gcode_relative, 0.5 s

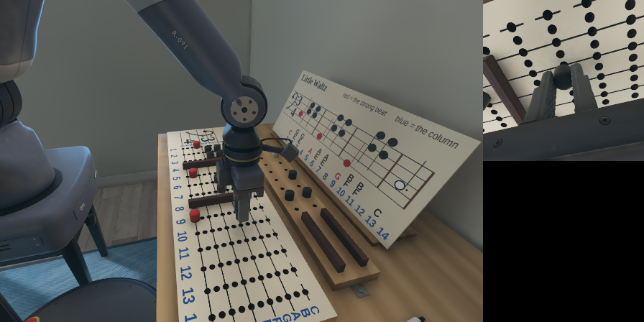R 473 -108 39, 0 0 -100, -1 -100 0, 20. Base. Camera 359 -481 383, 25 83 -50, 96 -28 1

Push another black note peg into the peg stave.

G91 G1 X-0.2 Y-0.6 Z-21.2 A0.0 B0.0 C0.0 S0.0
